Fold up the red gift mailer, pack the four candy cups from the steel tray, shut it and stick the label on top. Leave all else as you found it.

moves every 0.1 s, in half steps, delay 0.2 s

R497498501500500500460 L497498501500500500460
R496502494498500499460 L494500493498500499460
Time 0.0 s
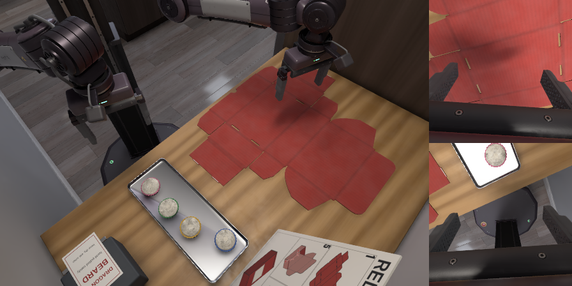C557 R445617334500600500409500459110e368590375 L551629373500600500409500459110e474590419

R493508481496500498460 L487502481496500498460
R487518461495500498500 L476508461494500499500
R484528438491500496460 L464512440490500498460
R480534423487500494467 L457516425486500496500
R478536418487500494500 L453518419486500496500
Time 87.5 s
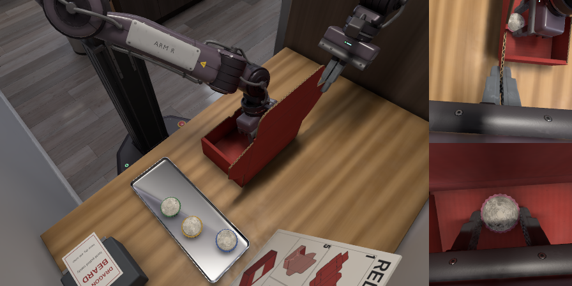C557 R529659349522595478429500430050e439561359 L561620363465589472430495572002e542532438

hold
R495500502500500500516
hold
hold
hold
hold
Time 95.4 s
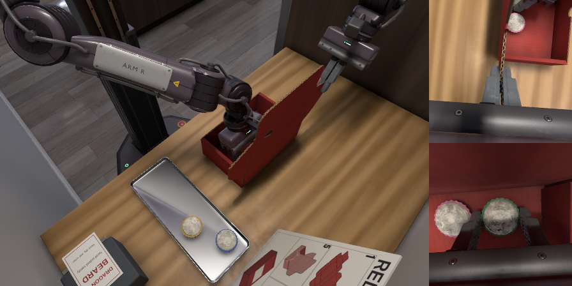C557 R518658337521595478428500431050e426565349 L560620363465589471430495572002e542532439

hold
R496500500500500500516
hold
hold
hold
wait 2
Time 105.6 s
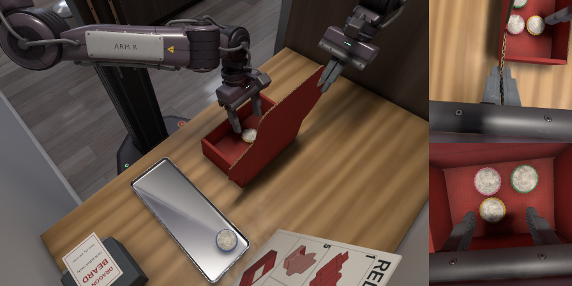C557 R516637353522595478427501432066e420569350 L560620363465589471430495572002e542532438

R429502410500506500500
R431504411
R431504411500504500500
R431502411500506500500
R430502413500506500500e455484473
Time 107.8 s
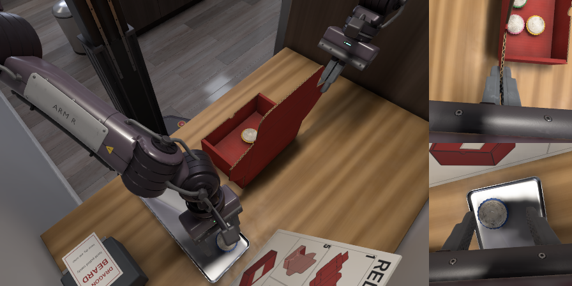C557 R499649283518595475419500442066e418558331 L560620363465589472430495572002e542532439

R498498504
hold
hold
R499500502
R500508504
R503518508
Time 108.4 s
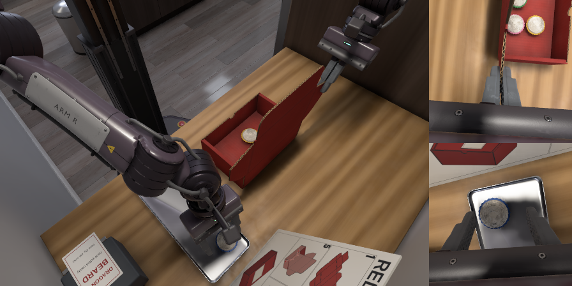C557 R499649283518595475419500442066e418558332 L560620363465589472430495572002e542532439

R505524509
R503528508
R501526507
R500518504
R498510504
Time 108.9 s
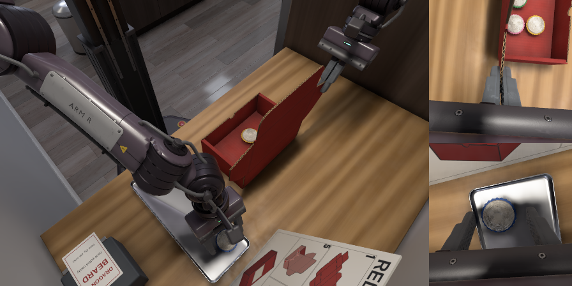C557 R501655284518595475419500442066e424557334 L560620363465589472430495572002e542532439

R495504502
hold
hold
hold
hold
R492496503
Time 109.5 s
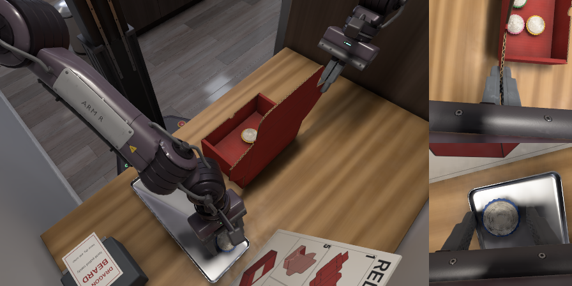C557 R502659285518595475419500441066e428556336 L560620363465589471430495572002e542532439

R490496502
hold
hold
hold
R496496505499500497481
hold
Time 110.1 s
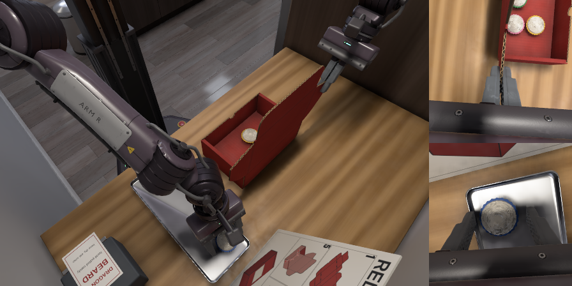C557 R501659285518595475419500442066e427556336 L560620363465589472430495572002e542532439

R495496502500500500500
hold
hold
hold
R494488499
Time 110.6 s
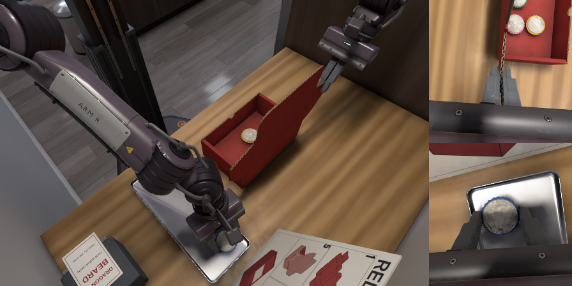C557 R501659285518595475419500442049e426557336 L560620363465589472430495572002e542532439

R488476497
R477460498e460502477
R464442508e432506471
R446440526500498500500
R435448547500496500500
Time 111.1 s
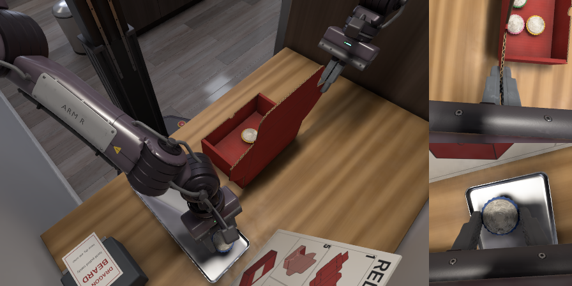C557 R498652284518595475419500441049e419558333 L560620363465589472430495572002e542532439

R432458563502496501500
R438460573502494501500
R462466579500494500500
R500476586500494500500e489512515
R534484590502494501500e525514518
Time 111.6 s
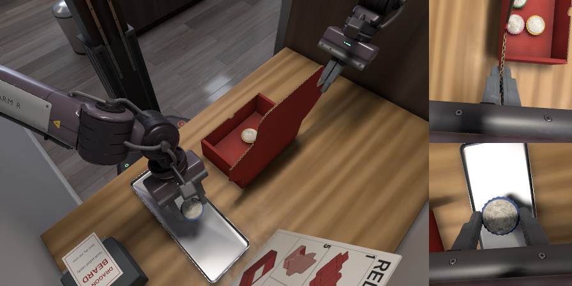C557 R482639299519595476421500438049e392563331 L560620363465589471430495572002e542532439

R552486589
R557488587500496500500
R557488587500494500500
R555488587500494500500
R555488587500494500500
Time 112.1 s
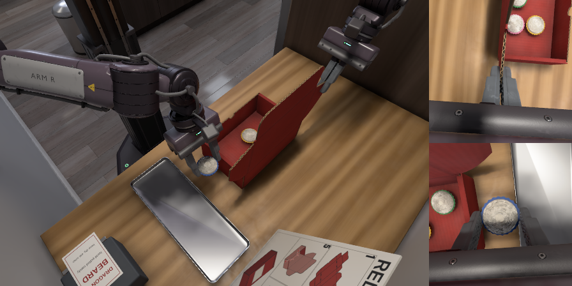C557 R493635324521595477425500434049e396567338 L560620363464589472430495572002e542532438

R552500579500494500500
R545528569e554494507
R532558550501498498500
R512578521
R498582504
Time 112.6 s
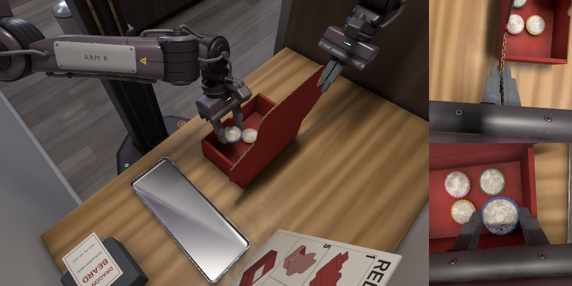C557 R508640346521595478428500431049e412569344 L560620363465589471430495572002e542532438

R496568500
R496546498
R496530498
R496520500
R496512500
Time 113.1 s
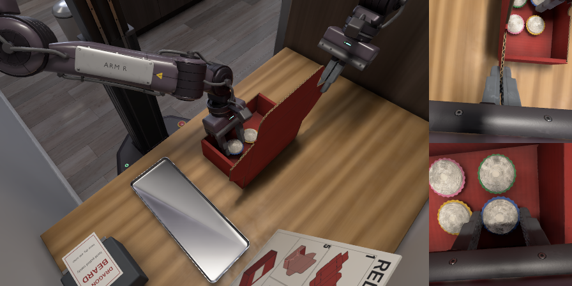C557 R508656347522595478428500431049e416568345 L560620363465589472430495572002e542532438

R497506501
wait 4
R498500499
R499500497
hold
hold
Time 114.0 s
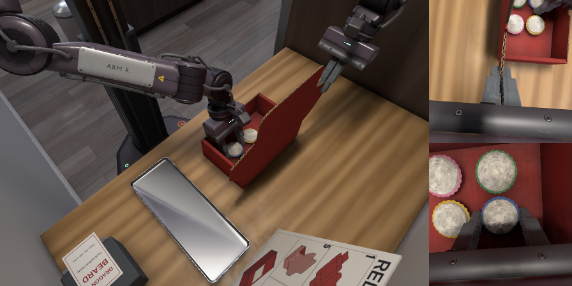C557 R508659347522595478428501431049e417568346 L560620363465589471430495572002e542532438

hold
hold
Le490510489
Le486518487
Le486518487
Le487514485
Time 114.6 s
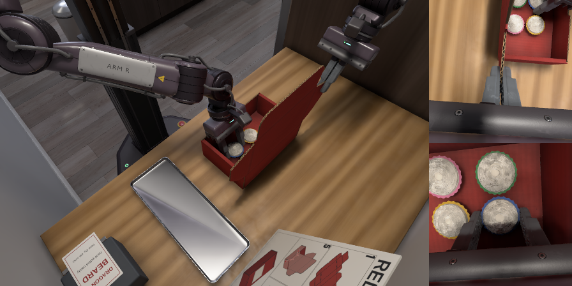C557 R509659346522595478428501431049e417568346 L560620363465589471430495572002e542533438

Le487514485
Le485514484
hold
hold
hold
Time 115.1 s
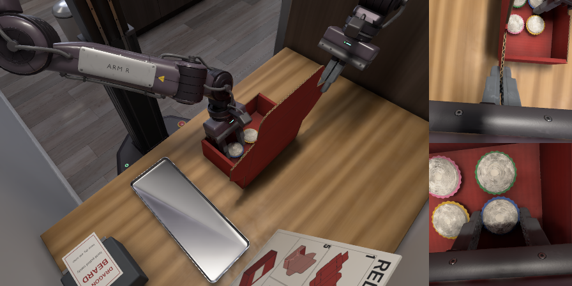C557 R509659346522595478428501431049e417568346 L560620363465589471430495572002e539539437

hold
Re500508515
Re491518529
Re490520533
Re492518532
Re496514529
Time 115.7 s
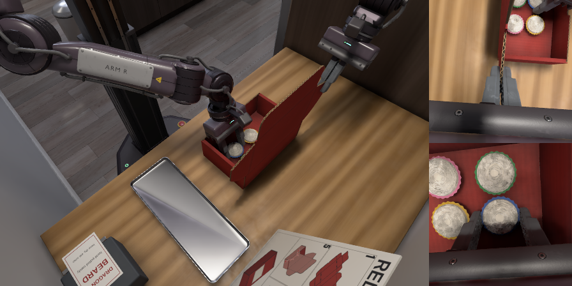C557 R509659346522595478428501431049e415570348 L560620363465589472430495572002e539538437

hold
hold
hold
R498500499500500500515
hold
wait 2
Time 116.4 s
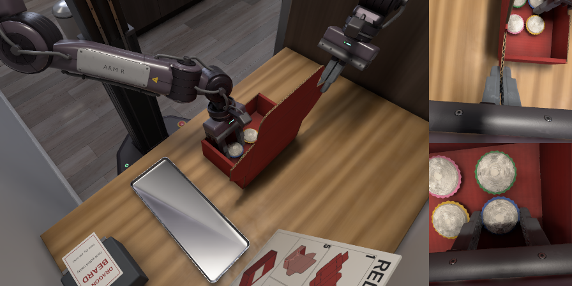C557 R508659346522595478428500431050e413573354 L560620363465589472430495572002e539538437

R497492501
R497478501
R497456501
R497428501
R499408502498500499500
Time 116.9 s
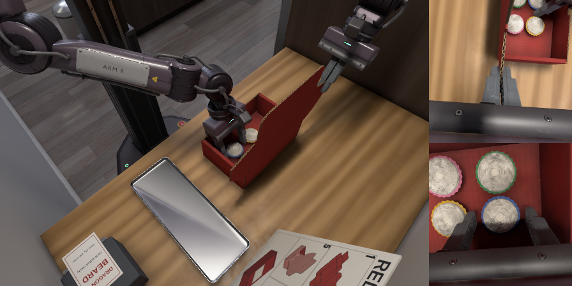C557 R508656346522595478428500431064e411573353 L560620363465589472430495572002e539538437

R503398503496500498500
R508392506494500495500 L495498502498500499500
R514392508491498491500 L494498504
R517392512489498491500 L493498506497500497500
R518392513487500490500 L490498507494500493500
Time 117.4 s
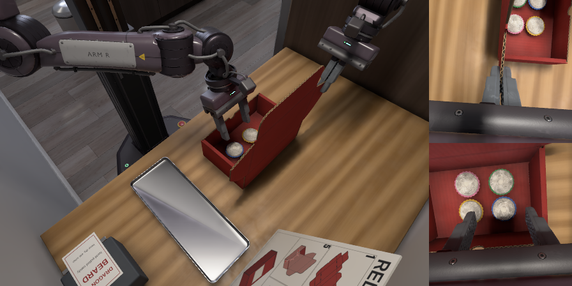C557 R510629347525593475428500430064e407574353 L560620363465589471430496572002e539539438

R518392513487500490500 L490500508493500492500
R518392513488500488500 L490500508493500492500e493522534
R526398505490500489500 L488500508491500491500
R543416489493500492500 L488500508491500491500
R560436470495500496500 L490500507494500493500
